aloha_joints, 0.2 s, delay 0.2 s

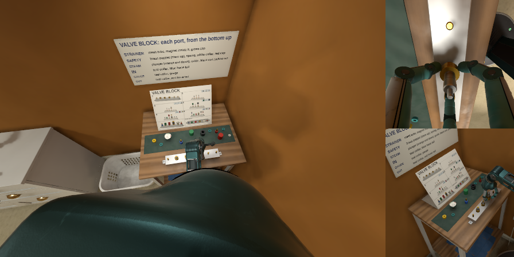R joints -23 -4 109 -17 -69 -155, 400 103 55, -1 -1 -100, -100 3 1, 35, tips 0 -26 152, 22 13 153, -23 13 153. Torso joints 812. Base. Head 20 57. Camera 96 23 844, 51 18 -84, 34 -94 0
[-0.400, -0.067, 1.897, -0.290, -1.206, -2.700, 0.24, 0.000, -0.026, 0.152, 0.022, 0.013, 0.153, -0.023, 0.013, 0.153, 0.812, 0.000, 0.000, 0.000, 0.343, 0.995]

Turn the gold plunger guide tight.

[-0.422, -0.063, 1.892, -0.369, -1.235, -2.572, 0.10, 0.000, -0.013, 0.147, 0.006, 0.003, 0.145, -0.007, 0.004, 0.145, 0.812, 0.000, 0.000, 0.000, 0.343, 0.995]
